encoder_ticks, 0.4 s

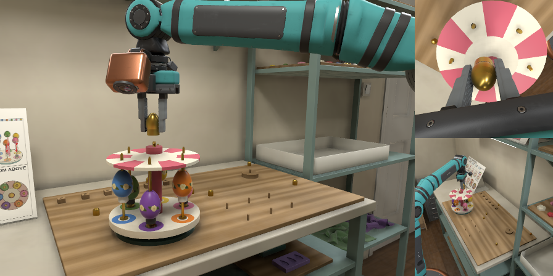R joints -57 7 78 0 95 -102, 423 552 237, 1 0 -100, -36 -93 0, 30. Base. Camera -261 583 318, 96 -22 -16, -22 -98 1
1401,2126,2930,2043,3131,888,30,0,0,2048

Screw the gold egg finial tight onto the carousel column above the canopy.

1383,2113,2953,2047,3125,857,24,0,0,2048
